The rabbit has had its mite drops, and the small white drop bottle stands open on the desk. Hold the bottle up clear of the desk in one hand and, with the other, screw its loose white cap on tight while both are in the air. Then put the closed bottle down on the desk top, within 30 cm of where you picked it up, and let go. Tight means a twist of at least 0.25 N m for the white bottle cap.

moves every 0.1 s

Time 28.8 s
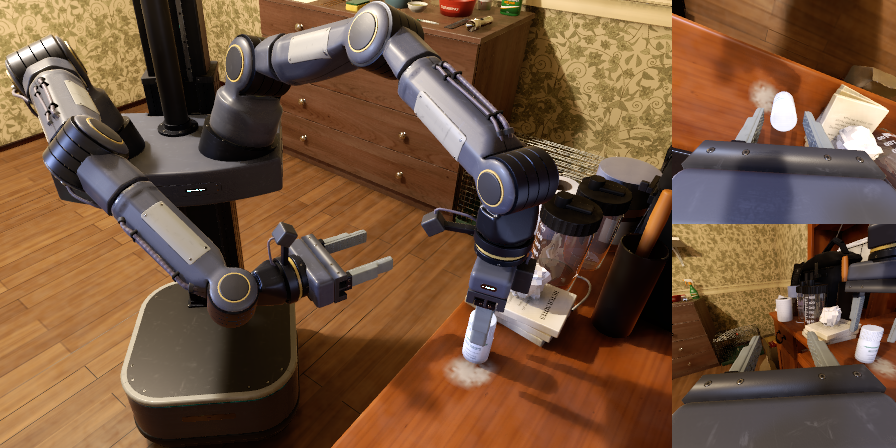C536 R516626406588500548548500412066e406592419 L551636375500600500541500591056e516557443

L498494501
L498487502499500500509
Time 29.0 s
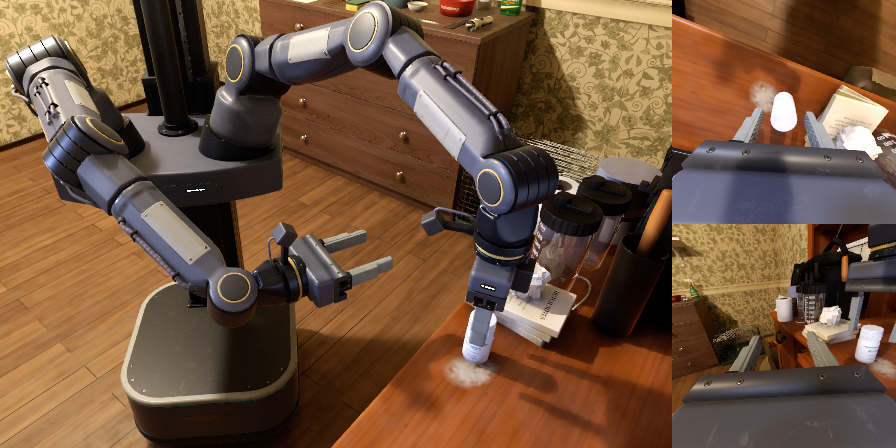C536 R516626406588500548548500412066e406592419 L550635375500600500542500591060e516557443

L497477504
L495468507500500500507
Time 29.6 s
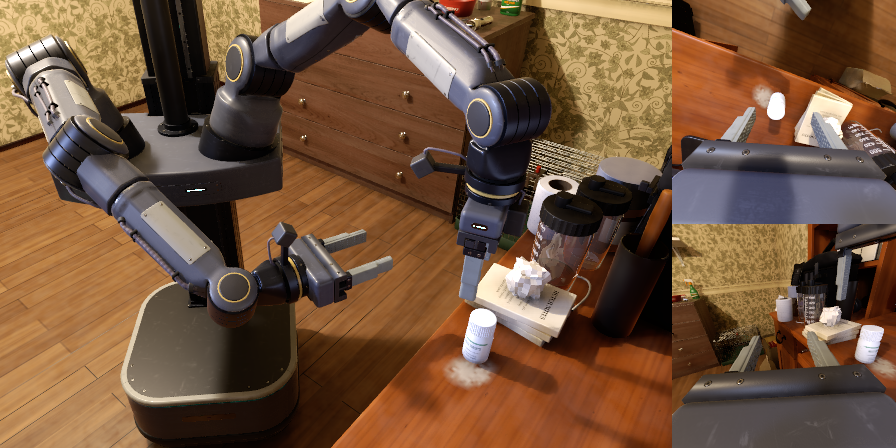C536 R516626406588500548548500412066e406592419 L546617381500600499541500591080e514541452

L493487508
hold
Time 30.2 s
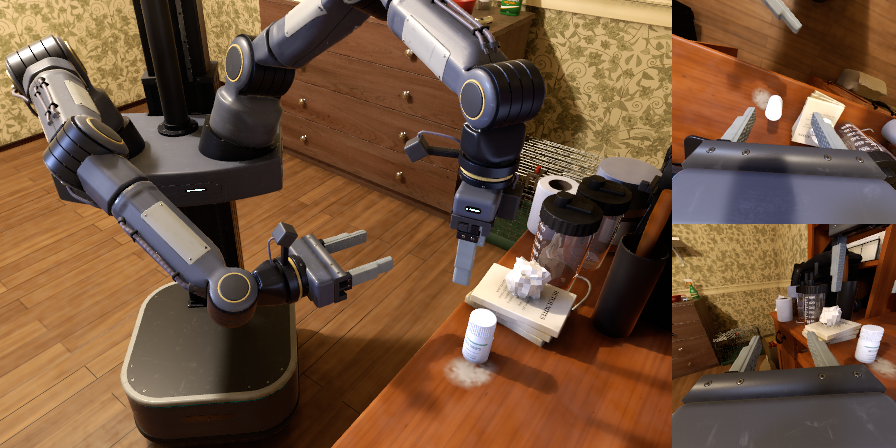C536 R516626406588500548548500412066e406592419 L544614383500600500542500591080e513538454

hold
hold
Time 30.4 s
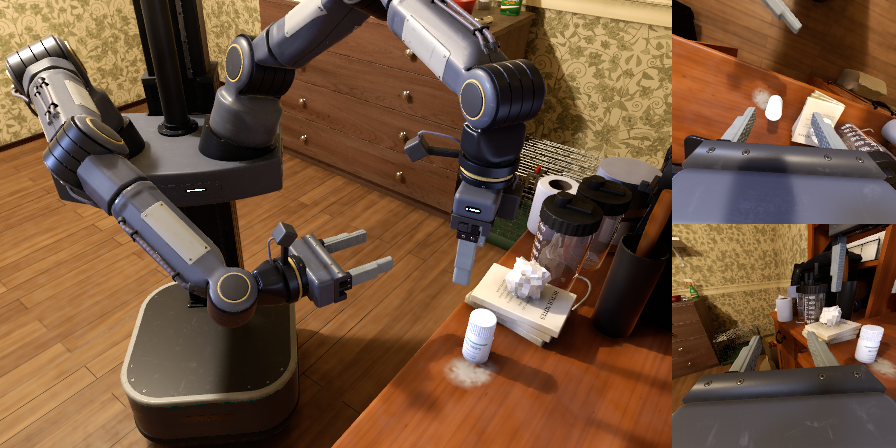C536 R516626406588500548548500412066e406592419 L544614383500600500542500591080e513538454

hold
hold
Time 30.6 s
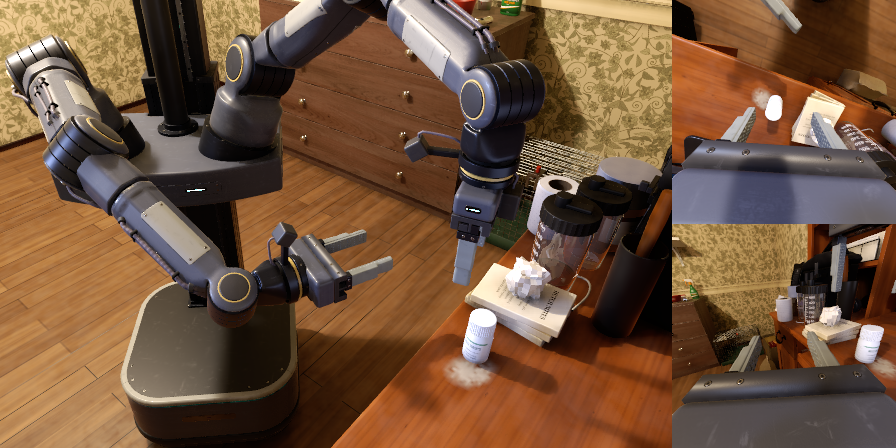C536 R516626406588500548548500412066e406592419 L544614383500600500542500591080e513538454

hold
hold
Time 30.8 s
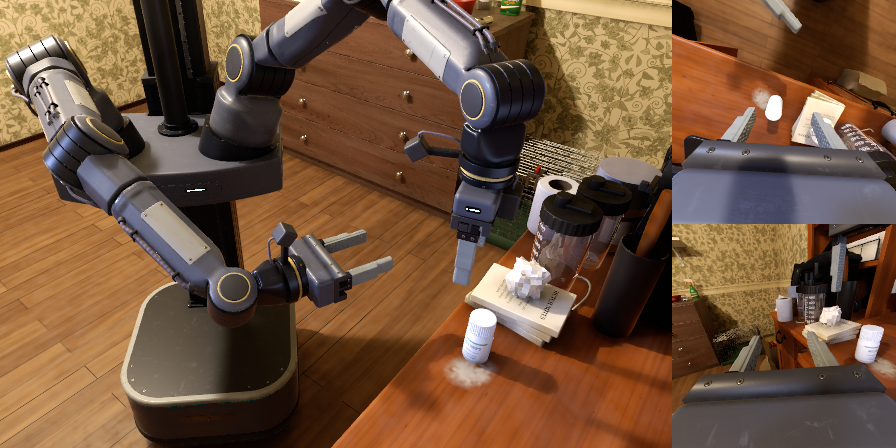C536 R516626406588500548548500412066e406592419 L544614383500600500542500591080e513538454

hold
hold
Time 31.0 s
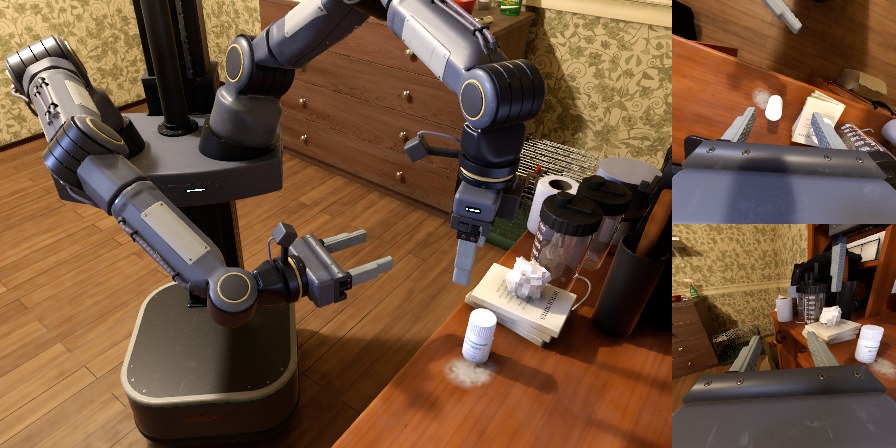C536 R516626406588500548548500412066e406592419 L544614383500600500542500591080e513538454

hold
hold
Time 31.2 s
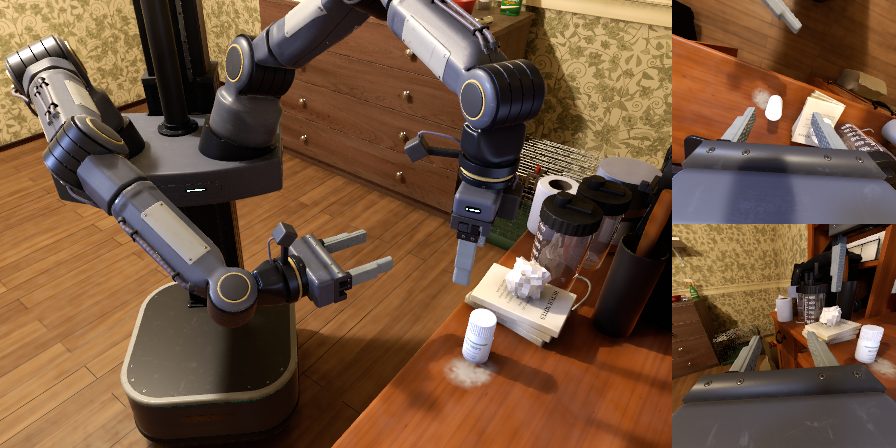C536 R516626406588500548548500412066e406592419 L544614383500600500542500591080e513538454

done
